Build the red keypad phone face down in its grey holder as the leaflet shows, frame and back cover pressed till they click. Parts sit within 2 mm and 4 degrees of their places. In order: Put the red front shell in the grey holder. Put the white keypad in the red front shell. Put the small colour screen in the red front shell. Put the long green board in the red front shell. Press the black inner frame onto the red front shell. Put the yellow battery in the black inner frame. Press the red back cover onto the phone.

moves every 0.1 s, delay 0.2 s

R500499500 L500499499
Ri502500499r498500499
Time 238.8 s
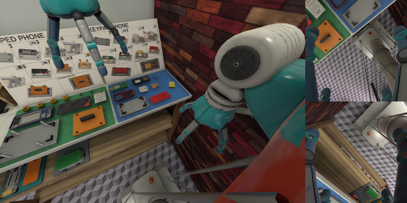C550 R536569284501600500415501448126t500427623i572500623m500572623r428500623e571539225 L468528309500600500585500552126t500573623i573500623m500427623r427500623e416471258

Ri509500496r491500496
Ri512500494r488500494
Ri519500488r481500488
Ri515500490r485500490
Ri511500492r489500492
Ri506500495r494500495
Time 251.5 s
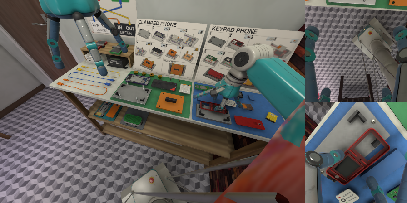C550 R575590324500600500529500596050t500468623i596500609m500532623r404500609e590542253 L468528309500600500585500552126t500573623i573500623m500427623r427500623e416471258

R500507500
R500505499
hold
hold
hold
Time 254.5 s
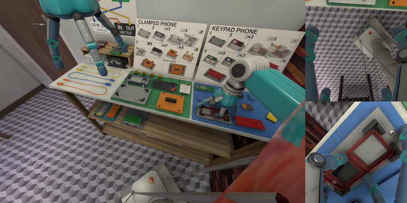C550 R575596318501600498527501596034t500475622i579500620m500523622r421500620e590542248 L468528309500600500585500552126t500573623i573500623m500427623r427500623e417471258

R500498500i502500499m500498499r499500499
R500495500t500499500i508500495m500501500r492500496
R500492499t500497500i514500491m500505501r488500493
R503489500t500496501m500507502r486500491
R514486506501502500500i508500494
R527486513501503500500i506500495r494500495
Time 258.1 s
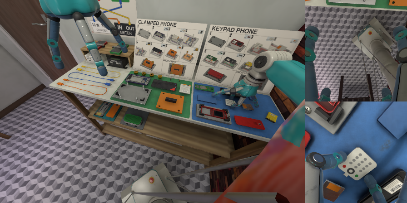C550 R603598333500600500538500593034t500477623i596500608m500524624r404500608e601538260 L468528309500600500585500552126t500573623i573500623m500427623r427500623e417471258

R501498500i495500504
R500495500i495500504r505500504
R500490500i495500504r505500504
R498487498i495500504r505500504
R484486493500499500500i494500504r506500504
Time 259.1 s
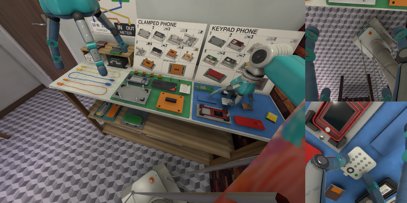C550 R588590327501600500534500594030t500478623i583500618m500522623r417500618e595541254 L468528309500600500585500552126t500573623i573500623m500427623r427500623e417471258

R461503485500497500500i499500501r502500501
R471505489500498501500
R484503494
R496501498500499500500
R500499500
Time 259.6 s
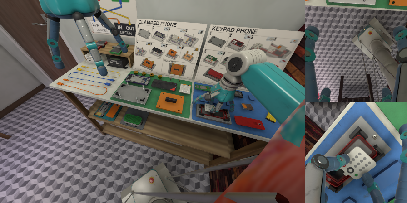C550 R568592320500600500529500596030t500478623i580500620m500522623r420500620e587543250 L468528309500600500585500552126t500573623i573500623m500427623r427500623e417471258

hold
R500499500
R500503499
R501507499
R501507499
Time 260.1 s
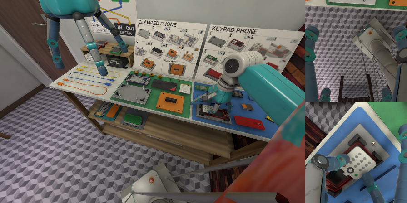C550 R568593320500600500528500596030t500478623i579500620m500522623r420500620e587543250 L468528309500600500585500552126t500573623i573500623m500427623r427500623e417471258

R500504500
R500502500
hold
hold
R500497499
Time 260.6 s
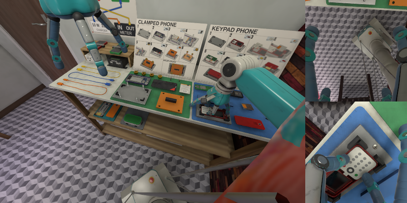C550 R568596320500600500528500596030t500478623i579500620m500521623r420500620e587543250 L468528309500600500585500552126t500573623i573500623m500427623r427500623e417471258

R500495499t500504498i504500497m500494497r496500498
R500492500t500500499i510500493m500500499r489500493
R504489500t500496500i514500490m500504500r489500493
R521487503m500505500r489500492
R540488505500498500500r492500493
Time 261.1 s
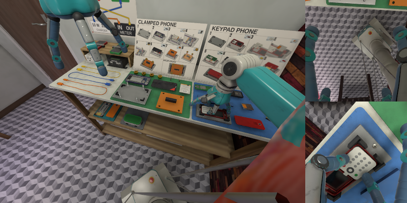C550 R568594320500600500528500596030t500477623i585500617m500522623r414500616e587543250 L468528309500600500585500552126t500573623i573500623m500427623r427500623e417471258

R551492506500497500500i504500497
R555496506500497500500
R555498507500497500500i502500499
R555499507500497500500i502500499
R555501507500497500500
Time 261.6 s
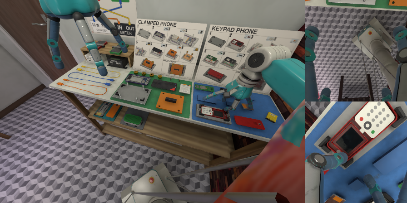C550 R591590323500600500524500597038t500474623i595500609m500526623r404500609e601538251 L468528309500600500585500552126t500573623i573500623m500427623r427500623e416471258

R554503507500497500500
R545505506500497500500r500500501
R534506504
R518504502501499500500
hold
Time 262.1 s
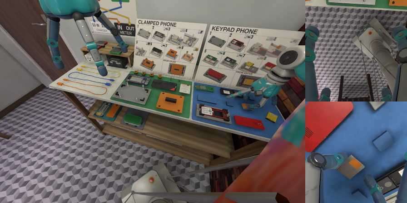C550 R618592327500600500519500598039t500474623i596500609m500526623r403500608e613532255 L468528309500600500585500552126t500573623i573500623m500427623r427500623e416471258

hold
R500499499500500499500
R500499499
R500500499
R500507500
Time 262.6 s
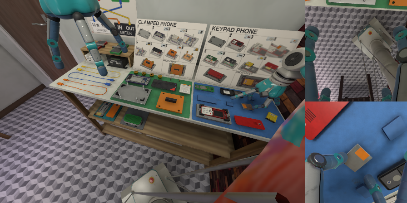C550 R621592327500600501518499598039t500474623i596500609m500526623r404500609e613532255 L468528309500600500585500552126t500573623i573500623m500427623r427500623e416471258

R500513500500499500500
R500511500
R500507500500500500500
R500503500
hold
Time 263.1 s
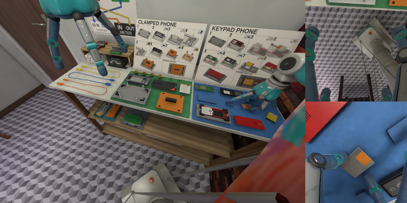C550 R622597327500600500517499598039t500474623i596500609m500526623r404500609e612533256 L468528309500600500585500552126t500573623i573500623m500427623r427500623e416471258

hold
Rt500504500m500496500
R500499499t500512500m500489500
Rm500489500
Rt500502499m500497499
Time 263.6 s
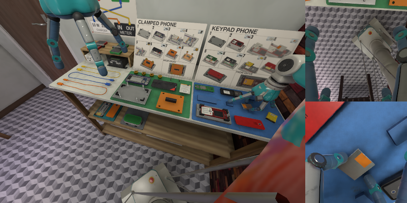C550 R621598327500600500518500598035t500476623i596500609m500525623r404500609e612533256 L468528309500600500585500552126t500573623i573500623m500427623r427500623e416471258

Rt500505497i498500502m500490496r502500501
Rt500506497i495500504r505500504
Ri494500505r505500504
R500498499i494500505r505500504
R500495500i495500504r505500504
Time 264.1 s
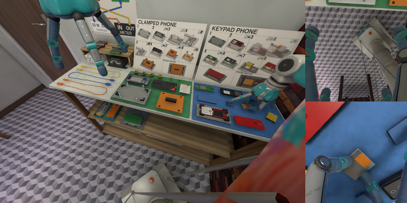C550 R621598327501600500518499598023t500482623i593500612m500519623r407500611e612533256 L468528309500600500585500552126t500573623i573500623m500427623r427500623e417471258

R500491500i496500503r506500504
R498487499
R486485496500501500500r505500503
R472485492500503500500r505500503
R461490489500503500500i499500500r505500503
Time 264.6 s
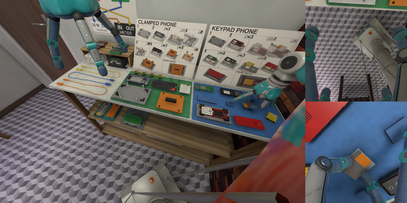C550 R620594327501600500518500598023t500483623i587500616m500519623r415500617e612533254 L468528309500600500585500552126t500573623i573500623m500427623r427500623e416471258

R457494488500503500500
R456497488500504500500i498500501r503500501
R457498488500504500500i496500502r502500501e475511490
R458500488500503500500i495500503
R459501488500503500500
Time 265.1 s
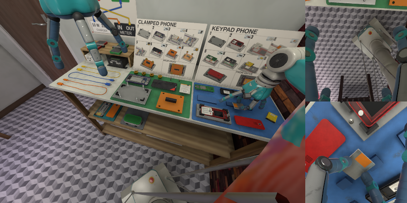C550 R598590321501600501524499597023t500483623i585500617m500519623r421500620e602538248 L468528309500600500585500552126t500573623i573500623m500427623r427500623e416471258

R466503490
R475505493499502501500
R487503497
R496500499500500500500
hold
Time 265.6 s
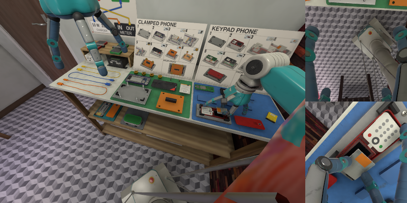C550 R580592316500600500529500596023t500483623i580500620m500519623r421500620e593541245 L468528309500600500585500552126t500573623i573500623m500427623r427500623e417471258

hold
R501504499
R502509498500501500500
R501509498
R500505499
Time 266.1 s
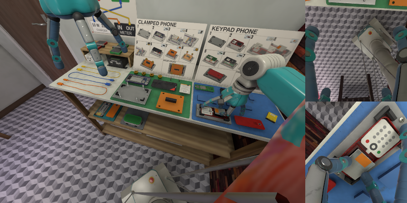C550 R580594316501600500529500596023t500483623i580500620m500519623r421500620e593541244 L468528309500600500585500552126t500573623i573500623m500427623r427500623e417471258

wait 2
R500499500
hold
Ri499500500
R501498500t500503498i503500498m500493497r496500497
R501496500t500499499i511500493m500498499r489500493
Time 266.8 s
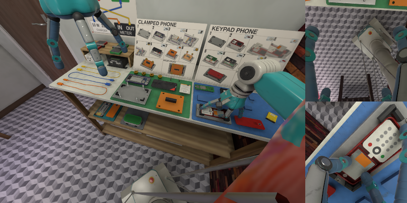C550 R580596316501600500529500596023t500482623i580500620m500519623r421500620e592541244 L468528309500600500585500552126t500573623i573500623m500427623r427500623e416471258

R500492499t500496500i514500491m500502500r487500491
R500489502i513500491m500503500r489500493
R500487516r493500495
R499486532500499500500r495500496
R499491543500498500500
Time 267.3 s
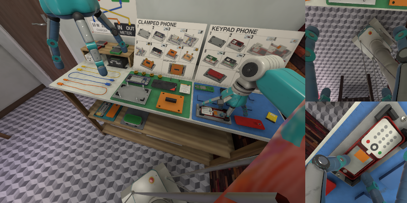C550 R580592319501600500529500596029t500479623i595500610m500521623r407500611e593541248 L468528309500600500585500552126t500573623i573500623m500427623r427500623e416471258

R499495547500498500500i501500499
R499498547
R499499547501499500500
R499501547501498500500
R499503545
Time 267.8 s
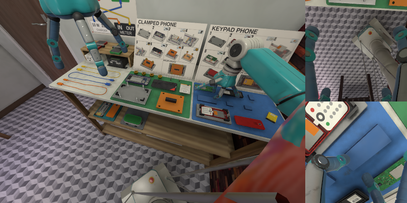C550 R579590344501600500527500596030t500479623i595500609m500522623r404500609e591540272 L468528309500600500585500552126t500573623i573500623m500427623r427500623e416471258

R499505536501499500500
R499505526501499500500
R500503513
hold
hold
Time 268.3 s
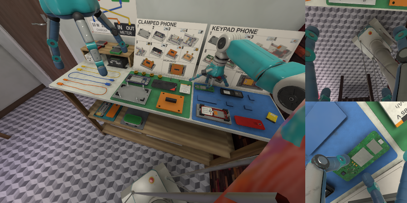C550 R579593361500600500525499597030t500479623i595500610m500522623r404500609e587536289 L468528309500600500585500552126t500573623i573500623m500427623r427500623e417471258

hold
R499507500t500495500m500504500
R499514500
R499512500
R500507500m500502500
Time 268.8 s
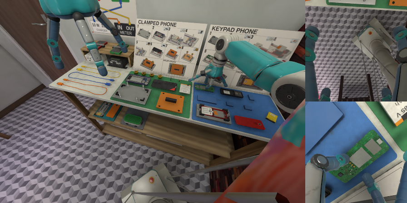C550 R578596361500600501525499597035t500475623i595500610m500524623r404500609e586536289 L468528309500600500585500552126t500573623i573500623m500427623r427500623e417471258

hold
hold
R501499499
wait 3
Rt500505500m500495500
hold
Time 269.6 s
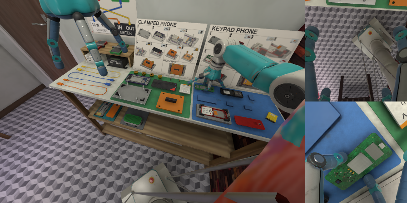C550 R578598361500600501525499597039t500474623i595500610m500526623r404500609e586536289 L468528309500600500585500552126t500573623i573500623m500427623r427500623e417471258

Rt500505500m500495500
Rt500505500m500494500
Rt500505500m500494500
Rt500503499i501500499m500494498r501500501
Rt500505497i498500502m500491495r505500504
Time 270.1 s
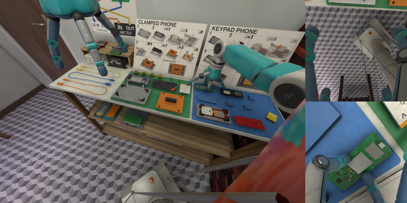C550 R578598362500600501525499597029t500479624i595500610m500522624r404500609e586536290 L468528309500600500585500552126t500573623i573500623m500427623r427500623e417471258

Ri495500504
R500499499i494500504r505500504
R500497499i495500504r505500504
R500493499i494500504r505500504
R500488499i494500504m500491497r506500504
R500484491i496500502r506500504
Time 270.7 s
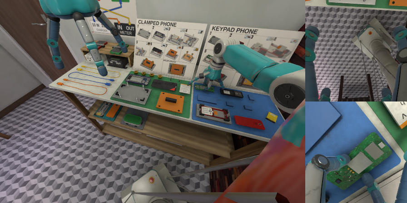C550 R578598361500600501525499597030t500478623i589500614m500522623r411500614e586536289 L468528309500600500585500552126t500573623i573500623m500427623r427500623e417471258

R499483477i497500502r505500503
R497486464499501500500i496500502r505500503
R496491456
R496495453500501500500
R496498453i498500501r502500501
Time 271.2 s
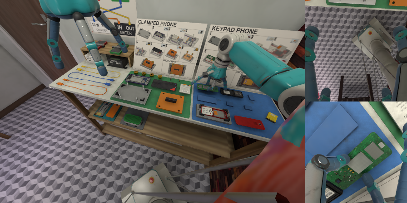C550 R577591350501600500526499597030t500478623i582500619m500522623r418500619e589540276 L468528309500600500585500552126t500573623i573500623m500427623r427500623e417471258

R496499454500501500500
R496501454499502500500
R496503460
R497504468500501500500
R498504480
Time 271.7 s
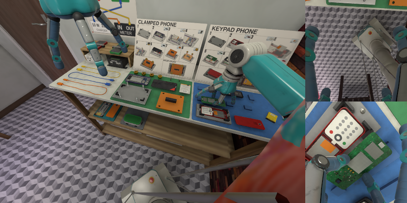C550 R575591325501600500528500596030t500478623i580500620m500522623r420500620e591542252 L468528309500600500585500552126t500573623i573500623m500427623r427500623e417471258

R500502492
R500500498
hold
hold
R500503499500501501500
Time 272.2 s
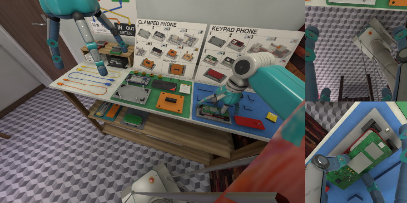C550 R575592318501600500528499596030t500478623i580500620m500522623r420500620e590542247 L468528309500600500585500552126t500573623i573500623m500427623r427500623e417471258

R501508499
R501508499
R500505499
R500502499
hold
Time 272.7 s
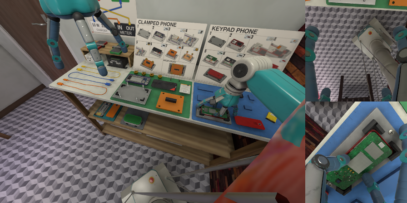C550 R575596317500600500529500596030t500478623i580500620m500522623r420500620e590542246 L468528309500600500585500552126t500573623i573500623m500427623r427500623e416471258

hold
R500497500
R500494500
R500489500
R501487502
R502489516
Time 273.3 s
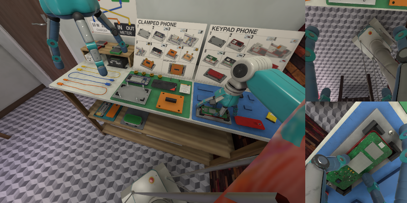C550 R574594317500600500529500596030t500478623i580500620m500522623r420500620e590542247 L468528309500600500585500552126t500573623i573500623m500427623r427500623e416471258

R502494533
R502502542
R502508542
R502512533500500499500
R501514521
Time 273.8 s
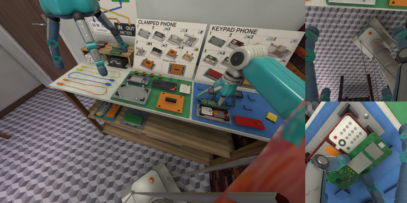C550 R575592332500600500529500596030t500478623i580500620m500522623r420500620e589542263 L468528309500600500585500552126t500573623i573500623m500427623r427500623e416471258

R500511509
R500506502
R500502500
hold
hold
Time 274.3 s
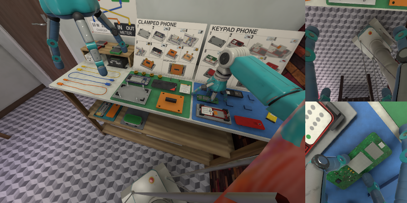C550 R576598340501600500529500596030t500478623i580500620m500522623r420500620e588542269 L468528309500600500585500552126t500573623i573500623m500427623r427500623e416471258

R500498499t500505498i501500499m500492497r499500499
R500496499t500502499i508500495m500497498r492500495
R500492499t500498500i511500493m500502500r487500492
R501488497t500497500i511500492m500503500r487500491
R502485487t500496500i509500494m500504500r490500492
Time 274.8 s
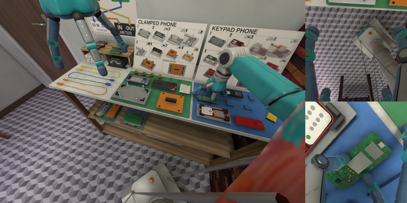C550 R575597340501600500529500596030t500478623i585500616m500522623r414500616e588542269 L468528309500600500585500552126t500573623i573500623m500427623r427500623e417471258

R502484476t500498500i506500496r496500496
R501489467500500501500i504500497m500501500r498500498
R501496464i502500498
R501503469r498500498
R501506478i503500497r498500498
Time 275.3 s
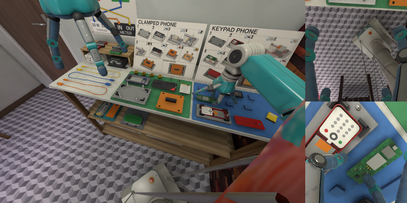C550 R576591327500600500529500596037t500475623i594500610m500525623r409500613e591542256 L468528309500600500585500552126t500573623i573500623m500427623r427500623e417471258

R501504489
Ri503500497r497500497
Ri503500497
hold
R500499499
R500503499
R500507499500499500500
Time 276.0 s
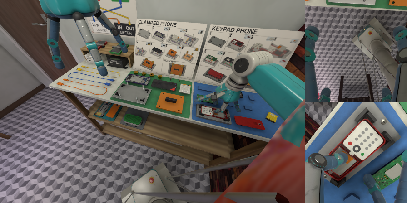C550 R576593321500600500529500596037t500475623i594500611m500525623r410500614e591542250 L468528309500600500585500552126t500573623i573500623m500427623r427500623e417471258

R499506500
R498503501
R496500501
R495500501
R495500501
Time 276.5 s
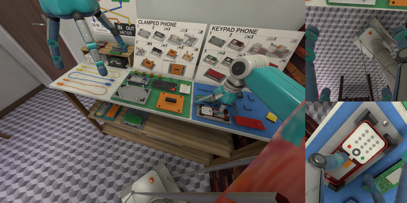C550 R576596321500600500528500596036t500475623i594500611m500525623r410500614e590542251 L468528309500600500585500552126t500573623i573500623m500427623r427500623e417471258

R496500501
R498498501
R499494500
R500490499
R502488499
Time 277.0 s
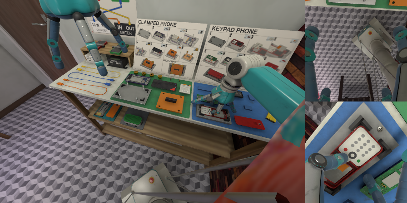C550 R574596322500600500528500596036t500475623i594500611m500525623r410500614e589542251 L468528309500600500585500552126t500573623i573500623m500427623r427500623e417471258

R502491499
hold
hold
hold
R507501495
R514503490500501500500
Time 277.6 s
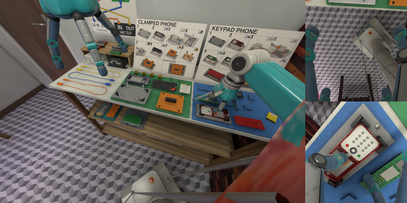C550 R574592322500600500528500596036t500475623i594500611m500525623r410500614e590542251 L468528309500600500585500552126t500573623i573500623m500427623r427500623e416471258

R516504488
R512505490
R507505494
R503505498
R501503501
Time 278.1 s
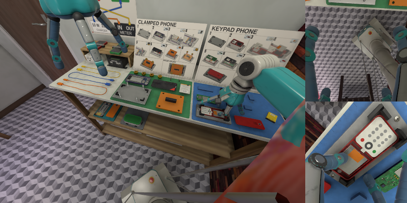C550 R580595317500600500529500596036t500475623i594500611m500525623r410500614e593541246 L468528309500600500585500552126t500573623i573500623m500427623r427500623e416471258

R501500503
R502499504
R502499504
R501497503
R500495501
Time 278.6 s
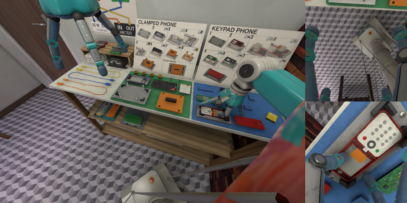C550 R581596319500600500529500596036t500475623i594500611m500525623r410500614e593541247 L468528309500600500585500552126t500573623i573500623m500427623r427500623e416471258

R500492499
R500489498
hold
R500497499
hold
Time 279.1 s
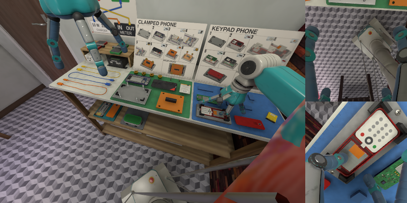C550 R581593319500600500529500596036t500475623i594500611m500525623r410500614e593541247 L468528309500600500585500552126t500573623i573500623m500427623r427500623e417471258

hold
R498493510
R495488522
R492492535
R490499541
R491505536500499500500
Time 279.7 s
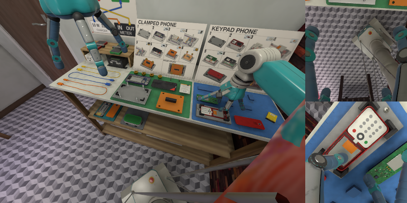C550 R579590325500600500529500596036t500475623i594500611m500525623r410500614e592542257 L468528309500600500585500552126t500573623i573500623m500427623r427500623e416471258

R494508527
R497505514
hold
hold
hold
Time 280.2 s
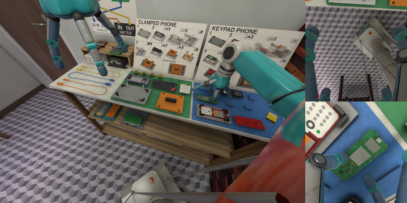C550 R576593340500600500528500596036t500475623i594500611m500525623r410500614e589541269 L468528309500600500585500552126t500573623i573500623m500427623r427500623e416471258

R499507499
R499514498501501500500
R499512498
R500507499
hold
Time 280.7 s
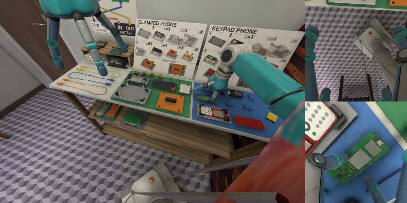C550 R575597340500600501529499596036t500475623i594500611m500525623r410500614e588542268 L468528309500600500585500552126t500573623i573500623m500427623r427500623e417471258

R500500499
hold
hold
Rt500504500i502500498m500496500r494500494
Rt500505500m500495500
hold
